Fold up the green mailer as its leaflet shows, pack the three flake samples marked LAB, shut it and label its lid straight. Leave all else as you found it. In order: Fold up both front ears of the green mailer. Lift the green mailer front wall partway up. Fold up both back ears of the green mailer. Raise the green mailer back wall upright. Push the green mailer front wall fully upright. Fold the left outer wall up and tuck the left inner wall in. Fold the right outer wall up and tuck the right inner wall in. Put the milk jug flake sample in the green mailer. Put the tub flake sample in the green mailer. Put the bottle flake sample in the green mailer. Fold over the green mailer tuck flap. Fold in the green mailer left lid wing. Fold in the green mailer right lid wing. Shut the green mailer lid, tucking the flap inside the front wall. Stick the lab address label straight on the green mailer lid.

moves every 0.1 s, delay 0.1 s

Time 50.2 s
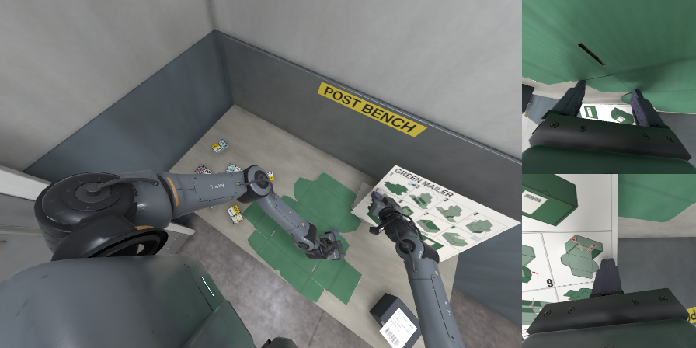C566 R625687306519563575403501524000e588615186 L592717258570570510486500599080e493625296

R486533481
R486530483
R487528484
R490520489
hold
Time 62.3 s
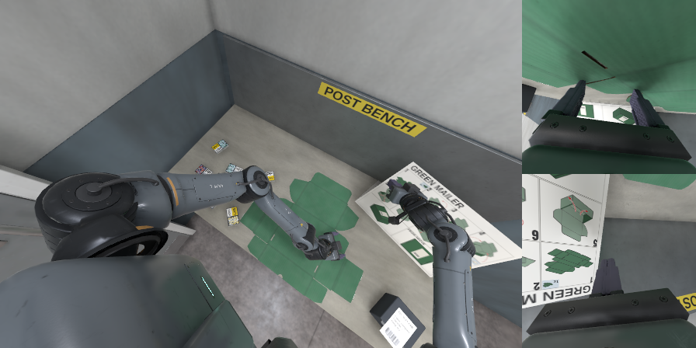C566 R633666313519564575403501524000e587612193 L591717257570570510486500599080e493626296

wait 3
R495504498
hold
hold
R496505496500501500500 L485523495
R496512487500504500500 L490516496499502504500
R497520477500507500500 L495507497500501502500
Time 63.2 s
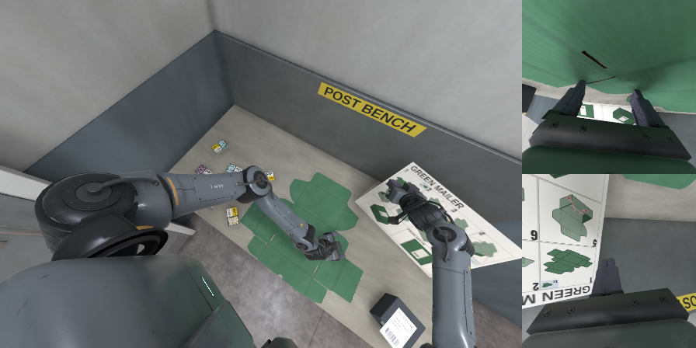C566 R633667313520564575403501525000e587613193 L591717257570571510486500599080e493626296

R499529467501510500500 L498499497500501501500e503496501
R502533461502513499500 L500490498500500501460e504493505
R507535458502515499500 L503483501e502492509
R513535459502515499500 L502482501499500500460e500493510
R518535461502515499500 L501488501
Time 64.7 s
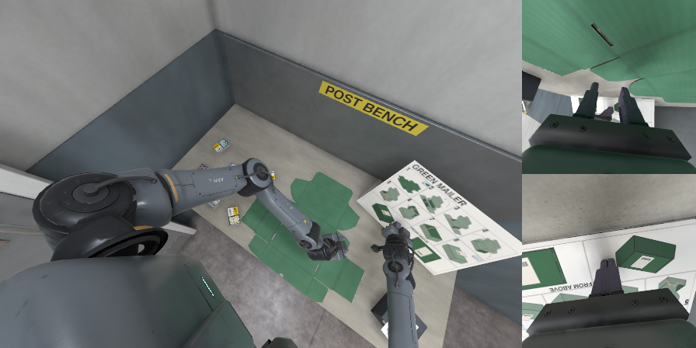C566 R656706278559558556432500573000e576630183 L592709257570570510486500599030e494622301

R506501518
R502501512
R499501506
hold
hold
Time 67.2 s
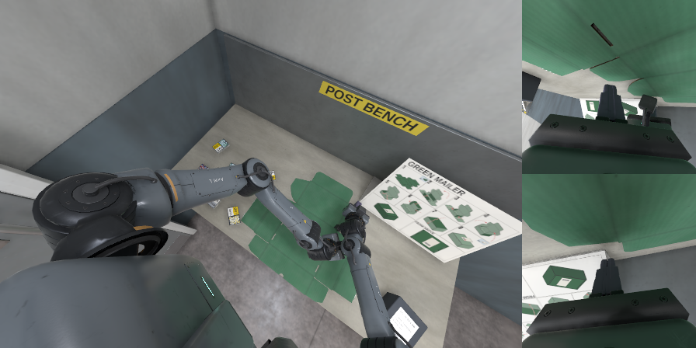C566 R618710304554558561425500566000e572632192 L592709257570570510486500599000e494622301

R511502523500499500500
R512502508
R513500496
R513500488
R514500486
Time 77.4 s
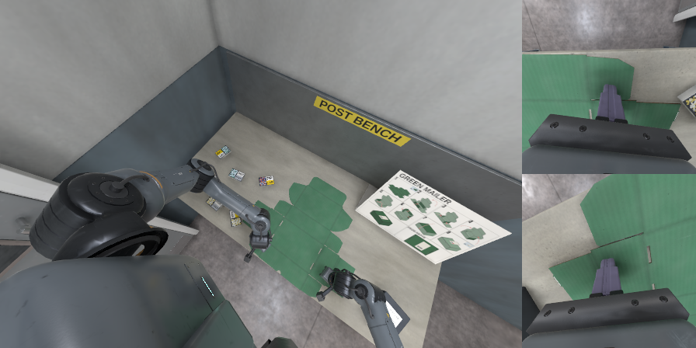C566 R576737222501600499429501570000e580627160 L500738262500600500432500573000e446640311

R480505508500507501500 L495504531501506500500
R479505508500507501500e495506505 L494504530501506501500
R481505507501506500500e496505504 L494504527501506501500
R484505505501505501500 L495504522501505500500
R488505503500503501500 L495504514
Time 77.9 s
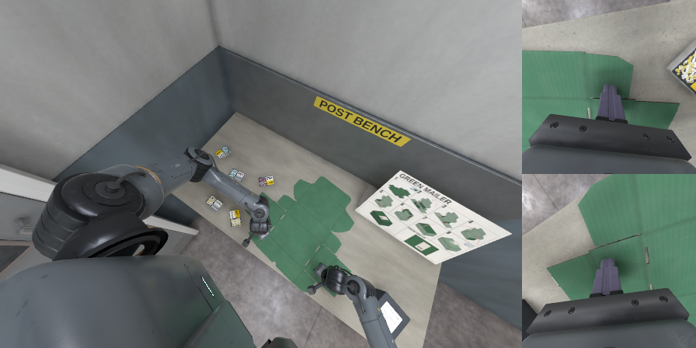C566 R569737226501600500438501578000e578629162 L500737275500600500441501580000e445634318

hold
L496504506
hold
R494503499 L496502505
R493493494500498501500 L494493506
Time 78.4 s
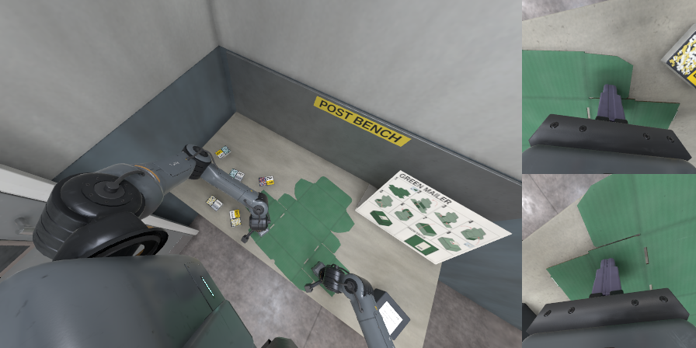C566 R567737227501600500440501580000e578630162 L500737278501600499443501582000e444633320

R492484486500497501500 L490485506501498501500
R491486470500494500500 L481487507500491500500
R489496457500491500500 L471496510500486500500
R488509463500492500500 L473507509500489500500
R493516479500495500500 L486515505500495500500e492498501
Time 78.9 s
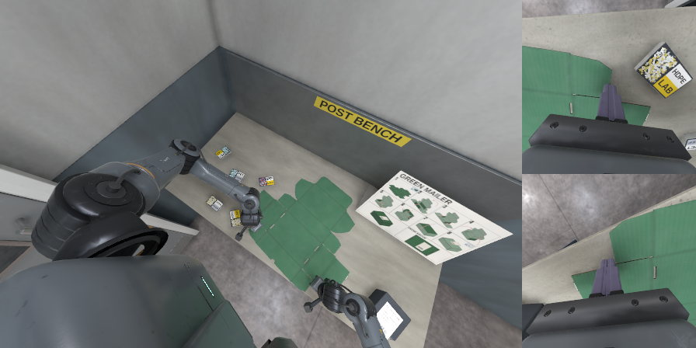C566 R562733212500600500432500573000e579625150 L489733282500600500432500573000e435630323

R499514493 L497513503
R501508499 L501508501
R500504500 L499505500500500500500
hold
hold
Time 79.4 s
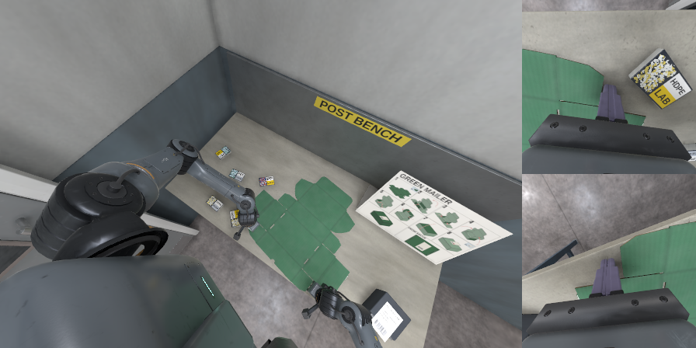C566 R561738209500600500430500571000e578626147 L488738283500600500430500571000e433630323

R495501503 L502500497
R491500506 L505499495
R490500507 L506499494
R494500505 L504499496
R495497505 L504497495
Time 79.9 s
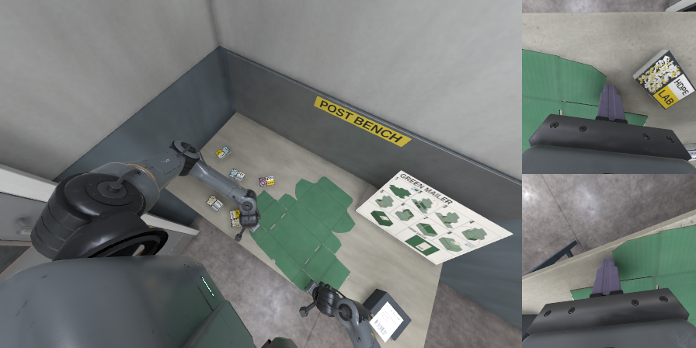C566 R559738210501600499430501571000e577627149 L489738282499600501430499571000e435631322

R495494505 L504494495
R495491505 L505491495
R495490506e504496501 L506489495
R494488507 L507488494
R493487508 L508487493
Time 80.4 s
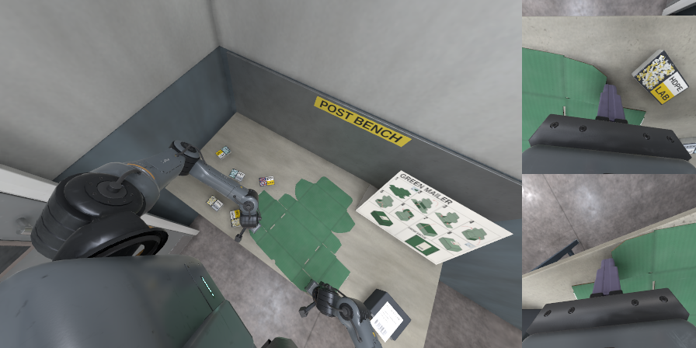C566 R558734211501600499430502571000e578626149 L489734281499600502430498571000e435631322

R491487509 L509486492
R490487510 L510486490
R489488512 L512487489
R489490511503500502500 L511490489498500498500
R496496504507500506500 L503496496494500494500
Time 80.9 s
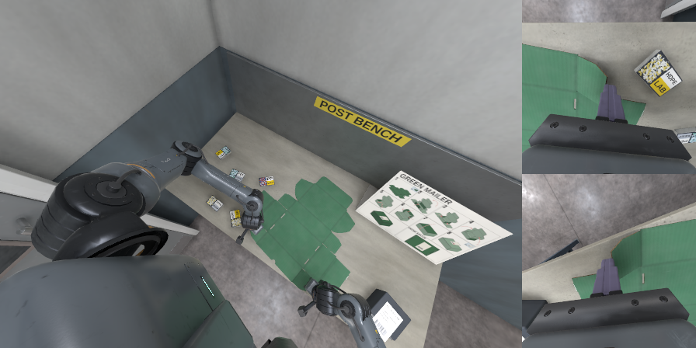C566 R556727213501600498430502571000e579625150 L492727279498600502430498571000e437631322

R504504495511500511500 L495504505489500489500
R509518490513500513500 L489517510487500487500e459480513
R511527490513500512500 L489526511487500487500e467485506
R506523496513500512500 L497523505488500487500e477493500
R498512504512500511500 L504513497489500488500e486498498
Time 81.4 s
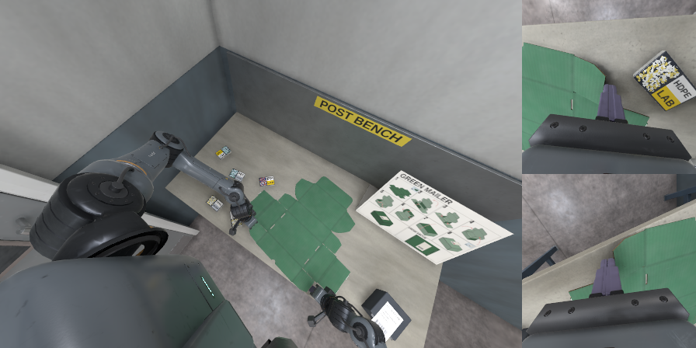C566 R559734210482597518432474569000e579620139 L488734282517597482432525569000e423625327

R494500506507500507500 L507501494493500492500
R493491507 L507491494
R489484510 L511483490
R486480514 L514479486
R483481518 L518481482
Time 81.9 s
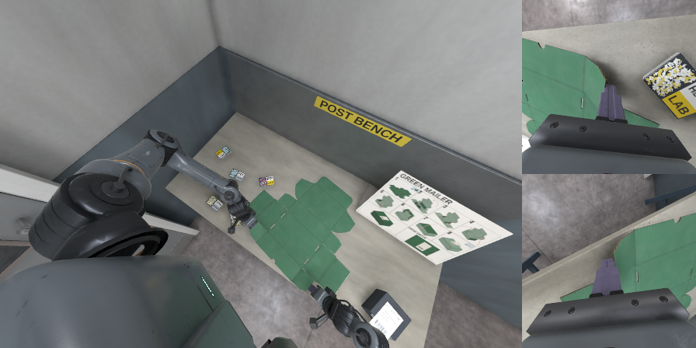C566 R555731214474593526435463566000e578619137 L492730278526593474435537566000e419623327

R483484518 L517484483
R482488517e501503509 L518488483
R482493517e500506511 L517493483
R483499517e498510512 L517499483
R483503518e496512514 L517503483
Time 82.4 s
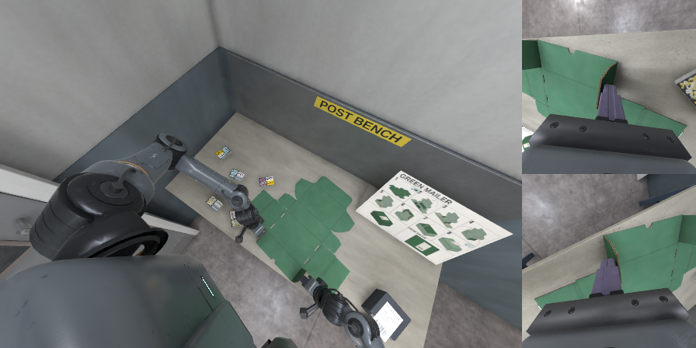C566 R546724223474593527435463566000e579621141 L502724269526593474435537566000e425626325

R484506516e495512514 L516506484
R485508515 L515508485
R487512512 L512512487
R490516510 L510515489
R493517507 L507517493e511507492
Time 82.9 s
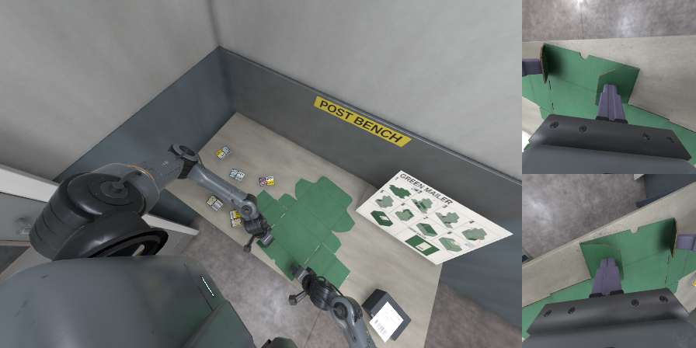C566 R538729232474593526435463566000e576628148 L510729261526593474435537566000e433633320

R495515504 L504516495
R497513502 L503513498
R498510501 L501510499
R499506500 L500505500
L500504500
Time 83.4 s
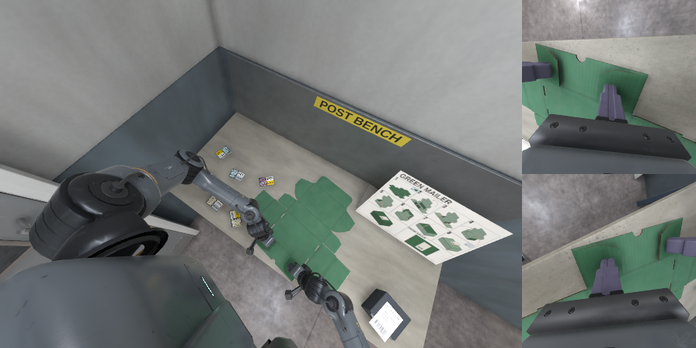C566 R536735234474593527435463566000e573632152 L512736259526593474435537566000e437636316

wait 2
R498490502495500495500 L500489501501500500500
R497474505490500490500 L501474501502499501500
R496460508489499489500e507499525 L503462499502499502500e502491510
R497458509490499489540e506500533 L503460496e505491510
R500473521493500492540 L493473496
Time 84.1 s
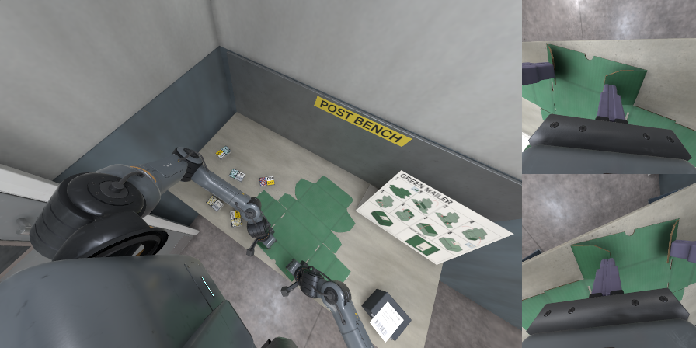C566 R534725235484598515431478569000e574632158 L512725258525594476434535566000e437634319

R499492535496500496540 L478488497
R498500545497500497540 L468495497
R500502548497500497540 L466496497
R501507547496500497540 L466499497
R500514543496500496540 L469504497
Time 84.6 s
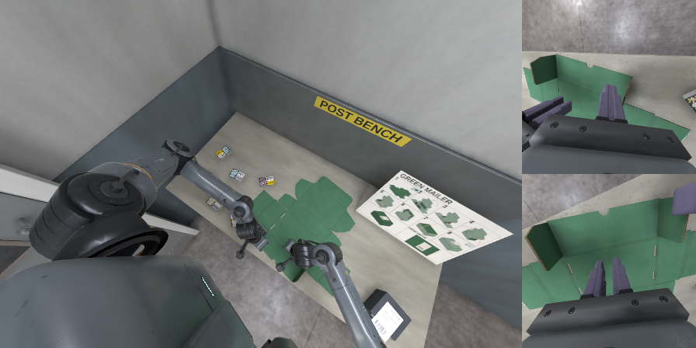C566 R534719254494600507430491570024e570635183 L501717257524594476434534567000e428630323

R500525530497500496532 L478516498
R501534516498500497500 L488527499e497504495
R502532505498500498500 L497529498
R501525501499500498500e491501510 L500525500
R500519498 L499520500
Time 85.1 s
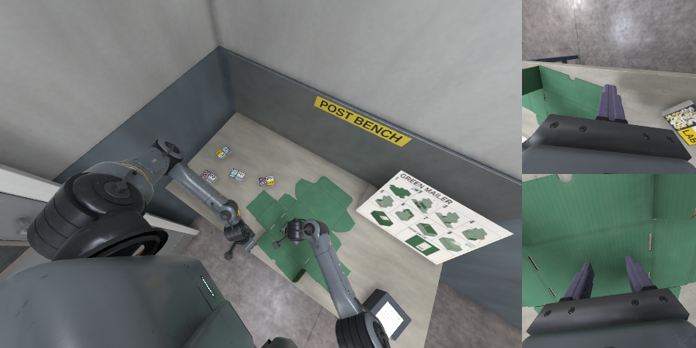C566 R534733268499600500429499571065e560636202 L491727256524594476434534567000e421630321

R500515495 L500514500
R500509494 L501507500
R499510494
hold
hold
hold
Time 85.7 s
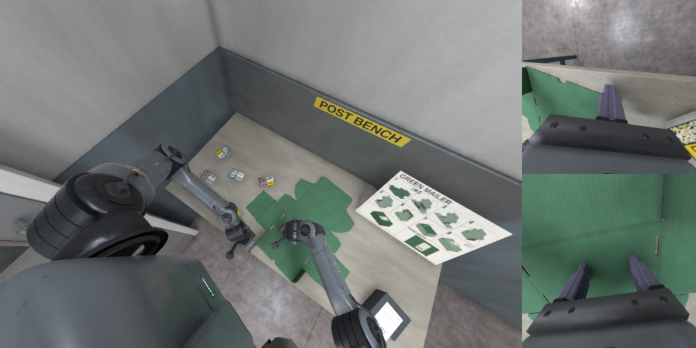C566 R534737268500600501429500571070e559637203 L491733256525594476434534567000e422632319

hold
L498500498
hold
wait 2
L503497501
L507494503
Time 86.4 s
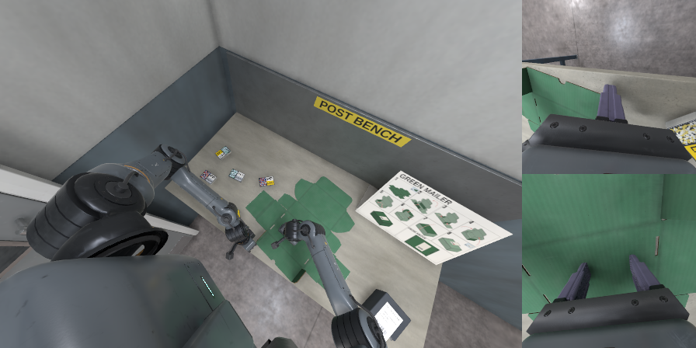C566 R534737268500600501429500571070e559637203 L490733256524594476434534567000e422632319

L507490503
L504486503
L504484505
L506482506500500501500
L510482510
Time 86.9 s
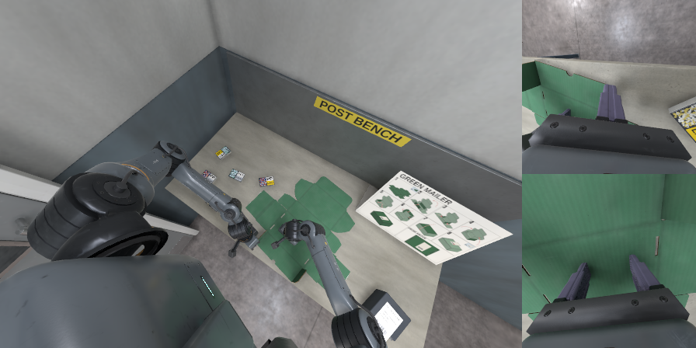C566 R534737268500600501429500571070e559637203 L494726258524594476434534567000e423630321

L514482514499500501500
L517483517499500502500e514492511
L521486521499499502500e517493510
L524492523498499502500e518495508
L524497524498499503500
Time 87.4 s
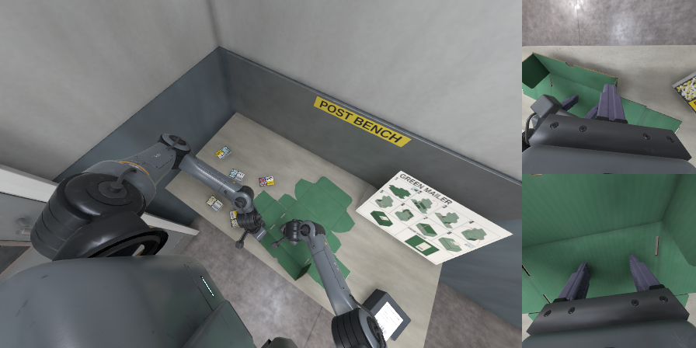C566 R534737268500600501429500571070e559636203 L502717266521594473433534566000e428627326

L523502524498499503500
L521507522497500503500
L516511518497500504500
L512513514498500504500
L505510507
